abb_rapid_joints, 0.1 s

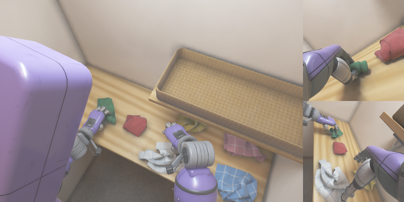R joints 23 20 -6 128 44 -97 -21, 380 -131 963, 0 0 -100, 65 76 0, 96, tips 15 -12 123, 21 106 124, 4 107 125, -13 107 122. L joints -7 16 -12 111 -38 -30 54, 410 206 823, 50 6 -86, -86 -11 -50, 7, tips 17 -43 119, 21 -64 124, 4 -64 123, -13 -66 122. Torso joints 505. Base. Camera 132 -212 1748, 42 26 -87, 44 -90 -5
T_ROB_R: MoveAbsJ [23.1,20.0,-5.9,128.0,43.9,-96.7,-20.7], vmax, fine, tool0;
T_ROB_R: g_MoveTo 96.0;
T_ROB_R: Set_thumb [15.1,-12.1,123.1];
T_ROB_R: Set_index [21.0,106.0,124.1];
T_ROB_R: Set_middle [4.0,106.5,125.3];
T_ROB_R: Set_ring [-12.5,106.7,121.6];
T_ROB_L: MoveAbsJ [-6.6,16.4,-11.9,111.1,-38.1,-29.6,54.2], vmax, fine, tool0;
T_ROB_L: g_MoveTo 6.5;
T_ROB_L: Set_thumb [16.8,-42.7,118.9];
T_ROB_L: Set_index [20.6,-64.2,123.6];
T_ROB_L: Set_middle [3.7,-64.3,123.1];
T_ROB_L: Set_ring [-12.5,-66.4,121.9];
Set_torso [504.6];
Set_base [0.0,0.0,0.0];

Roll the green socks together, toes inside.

T_ROB_R: Set_thumb [14.9,-12.0,123.1];
T_ROB_R: Set_index [21.1,105.6,124.3];
T_ROB_R: Set_middle [3.9,106.3,125.3];
T_ROB_R: Set_ring [-12.6,106.7,121.6];
T_ROB_L: MoveAbsJ [-6.4,16.4,-11.8,110.8,-38.0,-29.5,54.2], vmax, fine, tool0;
T_ROB_L: g_MoveTo 0.0;
T_ROB_L: Set_thumb [16.8,-42.7,119.9];
T_ROB_L: Set_index [20.6,-58.2,122.6];
T_ROB_L: Set_middle [3.8,-60.7,122.9];
T_ROB_L: Set_ring [-12.5,-61.4,121.9];
Set_base [-0.1,0.1,0.0];
